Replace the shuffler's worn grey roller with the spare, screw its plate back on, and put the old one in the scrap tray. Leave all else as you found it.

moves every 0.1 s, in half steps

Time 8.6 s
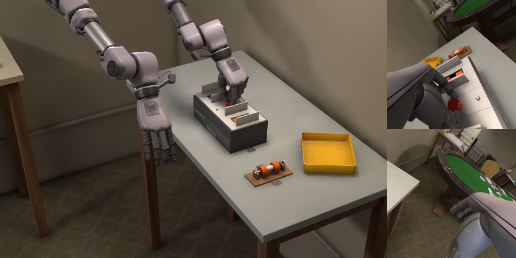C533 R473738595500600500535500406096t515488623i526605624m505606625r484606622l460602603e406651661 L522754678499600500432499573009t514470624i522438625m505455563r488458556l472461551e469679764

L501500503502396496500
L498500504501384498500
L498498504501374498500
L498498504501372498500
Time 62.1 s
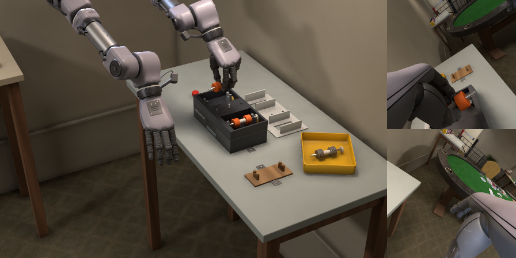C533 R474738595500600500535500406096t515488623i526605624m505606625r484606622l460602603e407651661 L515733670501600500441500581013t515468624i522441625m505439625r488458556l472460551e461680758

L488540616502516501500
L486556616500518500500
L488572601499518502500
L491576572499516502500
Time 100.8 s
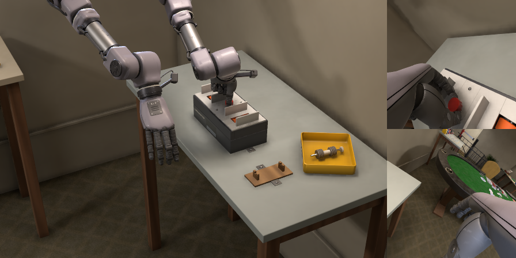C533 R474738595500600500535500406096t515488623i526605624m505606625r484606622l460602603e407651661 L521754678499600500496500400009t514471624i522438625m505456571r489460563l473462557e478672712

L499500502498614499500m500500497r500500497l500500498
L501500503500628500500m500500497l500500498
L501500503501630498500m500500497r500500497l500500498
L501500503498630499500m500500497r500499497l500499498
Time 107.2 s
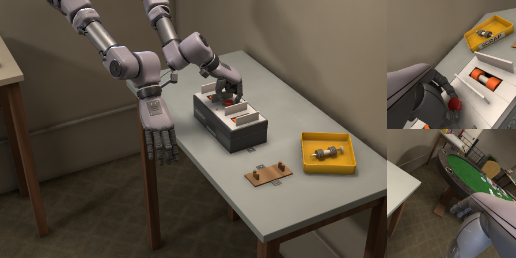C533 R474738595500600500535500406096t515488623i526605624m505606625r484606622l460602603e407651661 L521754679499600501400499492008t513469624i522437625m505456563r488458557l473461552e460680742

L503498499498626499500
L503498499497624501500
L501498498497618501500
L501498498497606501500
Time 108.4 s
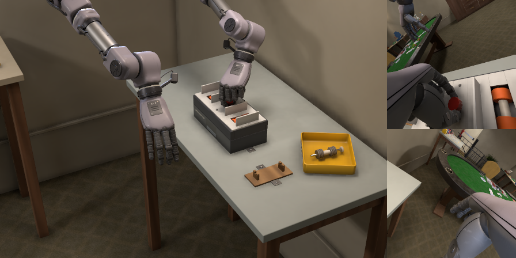C533 R474738595500600500535500406096t515488623i526605624m505606625r484606622l460602603e407651661 L522754678502600500563499577008t513469624i522437625m505455563r488457556l472460551e495674758

L496498498501630503500
L496498500501626503500
L496498500503626503500
L496498500504610502500
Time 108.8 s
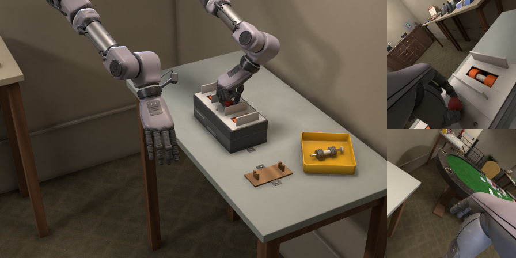C533 R474738595500600500535500406096t515488623i526605624m505606625r484606622l460602603e407651661 L521754677500600499600500501008t514470624i522438625m505455563r488457556l472460551e499672732

L496498500504588502500t506476491i498522491
L497498503503572499500t503488497i499511497
L497498503503564499500t499500500i500499500
L499498502503518499500
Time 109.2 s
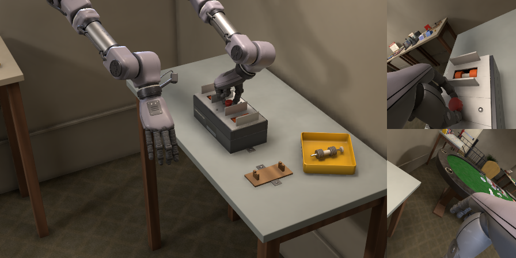C533 R474738595500600500535500406096t515488623i526605624m505606625r484606622l460602603e407651661 L520754677500600499588500453011t514472625i522437625m505455563r488457556l472460551e495669716

L502500501501446498500t499500500i500499500
L504502502501392498500t500499499i500499500
L504500502500374500500t500501500i500499500
L503498499497370501500t501505500i500495500m500500501r500501501l500500501
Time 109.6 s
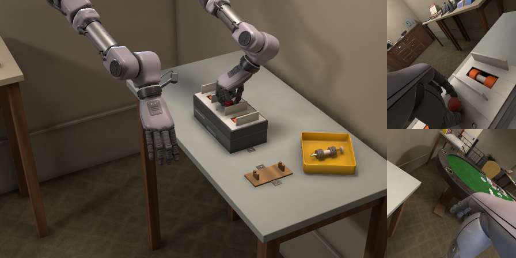C533 R474738595500600500535500406096t515488623i526605624m505606625r484606622l460602603e407651661 L521754678501600501598498522013t513473624i522434626m505455563r488457556l472460551e499672731

L503498499497372501500t502503500i500497500m500501508r500503507l501502506
L502500501497368501500t503489498i499510498m500501510r500503509l501503508
L500500500497372501500t503477494i498521494m500501505r500501505l500502504
L500498500496402500500t500499500i500499500m500500505r500500505l500501504
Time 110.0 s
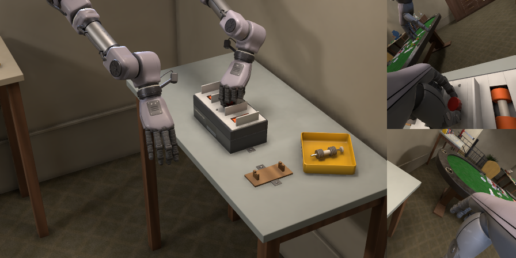C533 R474738595500600500535500406096t515488623i526605624m505606625r484606622l460602603e407651661 L522754678500600502545498589009t513470624i522436625m505456571r489460563l473462557e495674757

L500496500496448500500t502494498i500506498m500500502r500500502l500500501
Lt505484496i499515495m500500499r500500499l500499499
Lt504479494i498520493m500500497l500500497
Lt503487497i499511497m500500497r500500497l500500498
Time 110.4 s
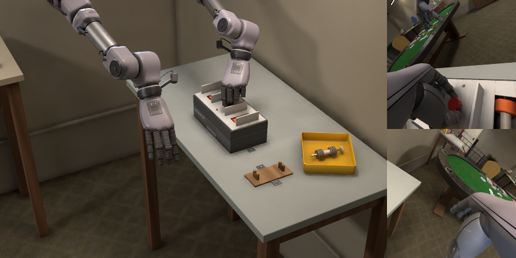C533 R474738595500600500535500406096t515488623i526605624m505606625r484606622l460602603e407651661 L522754678500600501534499594008t513470624i522437625m505456571r489460563l473462556e492675762

Lt503490497i499508497m500500497r500500497l500500498
Lm500500497l500500498
L499498497m500500497r500500497l500500498
Lm500500497r500499497l500499498
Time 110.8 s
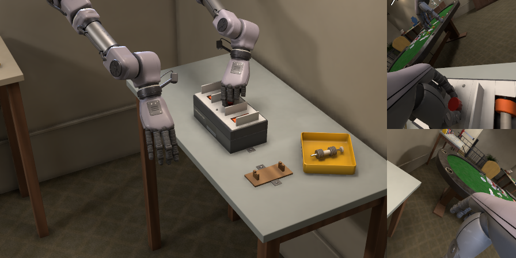C533 R474738595500600500535500406096t515488623i526605624m505606625r484606622l460602603e407651661 L522754678500600500534499594009t514471624i522437625m505456567r489460560l473462554e492675762

hold
Li499508498m500500497r500499498l500499498
hold
L501496498500504500500t504487496i499510497m500499498r500499498l500499498
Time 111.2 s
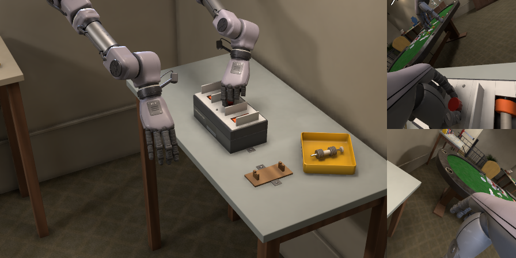C533 R474738595500600500535500406096t515488623i526605624m505606625r484606622l460602603e407651661 L522754678500600500534499594009t514471624i522437625m505456564r488458557l473461552e492675762

L499496497500526500500t504484495i499513495
L499498497500550500500t504481494i499515494m500499499r500499499l500499499
L499498497499560502500t503489497i499508497
L499496497499564502500t502488497i499509498
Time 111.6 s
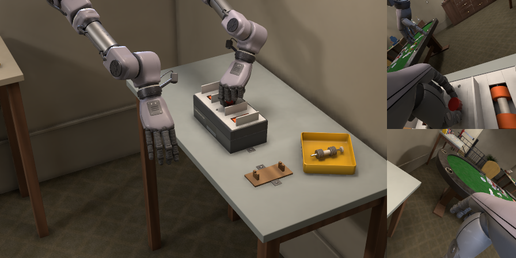C533 R474738595500600500535500406096t515488623i526605624m505606625r484606622l460602603e407651661 L522754678500600500563500578010t515471624i522437625m505455563r488457556l472460551e496674756

L499496497500564500500
L497498497500564500500t502485496i499512496
L496498498502562501500t501482494i499515494
L496498498502564501500t501480493i499517493
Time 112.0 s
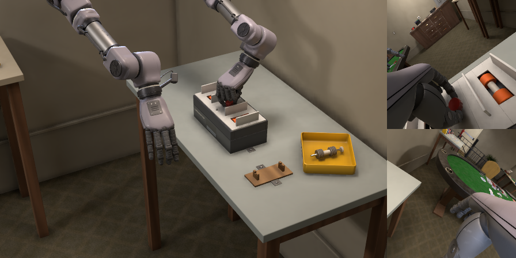C533 R474738595500600500535500406096t515488623i526605624m505606625r484606622l460602603e407651661 L521754678500600500590500543010t517471624i522437625m505455563r488457556l472460551e499673744

L498498499502564501500t500477492i498519492
L499498497500564500500t500475491i498520492
L497498497500564500500
L501500498500490500500
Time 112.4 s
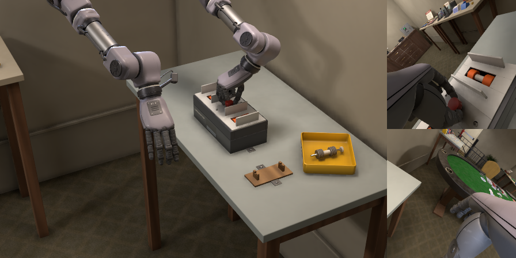C533 R474738595500600500535500406096t515488623i526605624m505606625r484606622l460602603e407651661 L521754677500600499600500503010t517471624i522437625m505455563r488457556l472460551e499672730

Lt499476491
hold
hold
hold
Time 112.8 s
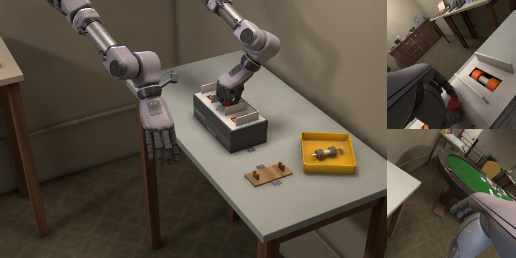C533 R474738595500600500535500406096t515488623i526605624m505606625r484606622l460602603e407651661 L521754678500600499598501521009t512470624i522437625m505455563r488457556l472460551e500672735

hold
Lt505477492
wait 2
Lt505480493i499518493
L498496499500498500500t502491498i499508498
L498478499t499500500i500499500
L500456500501496498500t499500500
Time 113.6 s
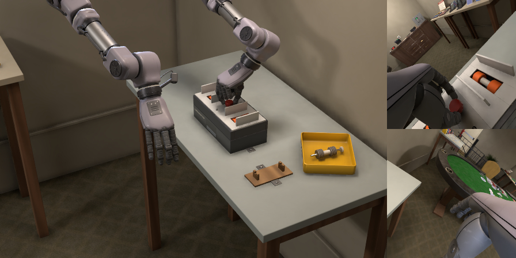C533 R474738595500600500535500406096t515488623i526605624m505606625r484606622l460602603e407651661 L521752678500600499598501521012t512472624i522436625m505455563r488457556l472460551e500672736

L500432500501478498500i500499500
L496424505503456499500t501502500i500498500m500501503r500501502l500501502
L483428515502438501500t502506500i501494500m500501507r500502506l501502505
L466438518500428500500t502509500i501491500m500502507r500503507l501502506
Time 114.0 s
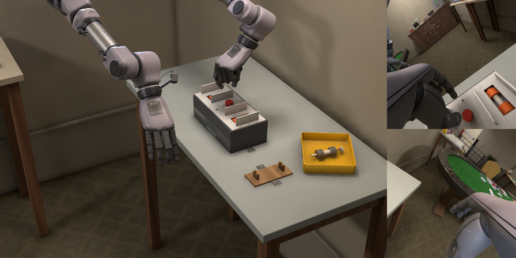C533 R474738595500600500535500406096t515488623i526605624m505606625r484606622l460602603e407651661 L519737679501600500586499551015t514475624i522432625m505456567r488459560l473462554e502672752

L452446527499426502500t501511500i501489500m500500506r500502506l500501505
L446452529499432502500i501491501m500500505r500500504l500500504
L452462525499448502500t501505500i501495500r500500503
L464472517499466502500i500499500
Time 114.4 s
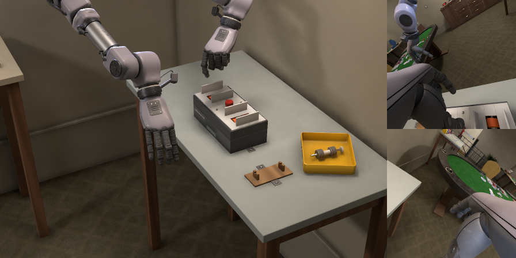C533 R474738595500600500535500406096t515488623i526605624m505606625r484606622l460602603e407651661 L509728684500600501558499581029t515484624i523422625m505457573r489460565l473462559e498669775

L481486509499484502500m500500501r500500501
L494494504500494500500
hold
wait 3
L500502500
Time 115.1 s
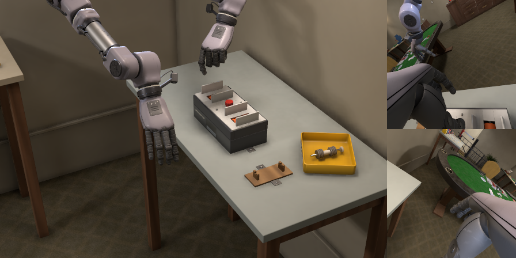C533 R474738595500600500535500406096t515488623i526605624m505606625r484606622l460602603e407651661 L508727685500600500554500584030t515484624i523423625m505457574r489460566l473462559e496668778

L501504503
hold
hold
hold
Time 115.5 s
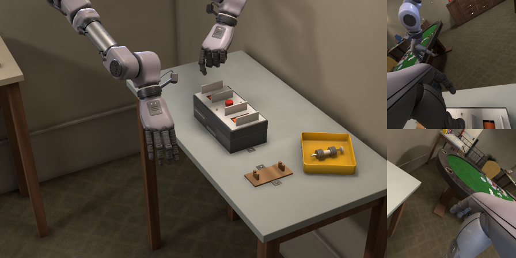C533 R474738595500600500535500406096t515488623i526605624m505606625r484606622l460602603e407651661 L508727685500600500554500584030t515484624i523423625m505457574r489460566l473462559e496668778

hold
hold
hold
hold
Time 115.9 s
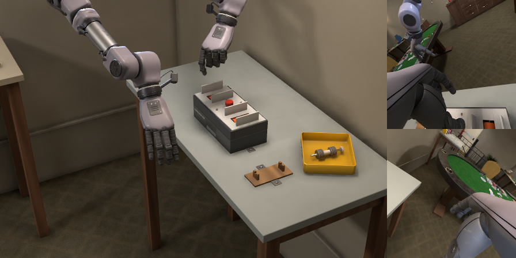C533 R474738595500600500535500406096t515488623i526605624m505606625r484606622l460602603e407651661 L508727685500600500554500584030t515484624i523423625m505457574r489460566l473462559e496668778

hold
hold
hold
hold
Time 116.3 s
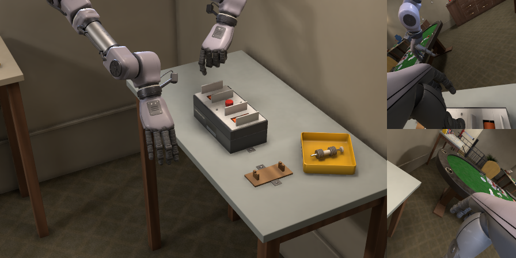C533 R474738595500600500535500406096t515488623i526605624m505606625r484606622l460602603e407651661 L508727685500600500554500584030t515484624i523423625m505457574r489460566l473462559e496668778

done
